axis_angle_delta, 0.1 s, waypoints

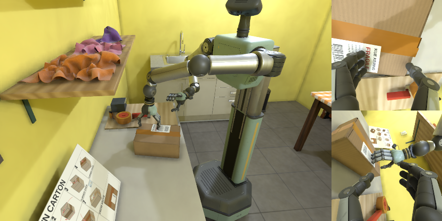R 413 -149 189, 86 51 -3, 14 -19 97, 60, tips 0 -39 145, 23 38 146, 0 38 147, -23 38 147. L 604 -72 125, 6 -3 -100, 91 -40 7, 97, tips 0 55 145, 23 -57 146, 0 -60 146, -23 -56 146. Base. Camera 870 862 786, -33 -80 -50, -92 38 -1

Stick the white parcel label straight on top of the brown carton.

right position: 0.1 0.0 0.0; gripper: 6.0; thumb: 0.0 0.0 0.0; index: 0.0 0.0 0.0; middle: 0.0 0.0 0.0; ring: 0.0 0.1 0.0
left position: 2.8 -1.6 -0.5; rotation: -0.49 -0.87 0.00 1.4; gripper: 7.7; thumb: 0.0 0.0 0.0; index: 0.0 0.9 0.2; middle: 0.0 1.1 0.2; ring: 0.0 0.8 0.2
base: 0.0 0.0 0.0
